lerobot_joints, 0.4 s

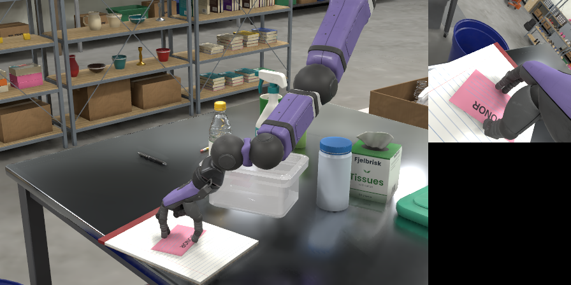R joints -106 43 35 66 -50 19, 7 611 24, -1 0 -100, 90 44 -1, 57, tips 15 12 122, 24 83 123, 6 85 123, -8 29 66, -17 31 58. Torso joints 556. Base. Camera -1007 1379 705, 71 -61 -34, -66 -76 -1
{"j1.pos": -106.3, "j2.pos": 43.1, "j3.pos": 35.3, "j4.pos": 65.6, "j5.pos": -50.1, "j6.pos": 18.5, "grip.pos": 61, "thumb_x.pos": 14.7, "thumb_y.pos": 12.0, "thumb_z.pos": 122.2, "index_x.pos": 23.5, "index_y.pos": 83.1, "index_z.pos": 123.0, "middle_x.pos": 6.2, "middle_y.pos": 84.7, "middle_z.pos": 122.8, "ring_x.pos": -8.4, "ring_y.pos": 29.0, "ring_z.pos": 66.4, "little_x.pos": -17.3, "little_y.pos": 30.6, "little_z.pos": 57.7, "t1.pos": 555.9, "forward.pos": 0.0, "left.pos": 0.0, "turn_left.pos": 0.0}

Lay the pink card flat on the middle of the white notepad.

{"j1.pos": -106.3, "j2.pos": 43.1, "j3.pos": 35.2, "j4.pos": 65.6, "j5.pos": -50.2, "j6.pos": 18.5, "grip.pos": 85, "thumb_x.pos": 15.4, "thumb_y.pos": 0.9, "thumb_z.pos": 122.2, "index_x.pos": 23.5, "index_y.pos": 94.1, "index_z.pos": 122.0, "middle_x.pos": 6.2, "middle_y.pos": 95.0, "middle_z.pos": 122.8, "ring_x.pos": -8.4, "ring_y.pos": 30.8, "ring_z.pos": 76.1, "little_x.pos": -17.4, "little_y.pos": 31.9, "little_z.pos": 66.4, "t1.pos": 555.9, "forward.pos": 0.0, "left.pos": 0.0, "turn_left.pos": 0.0}
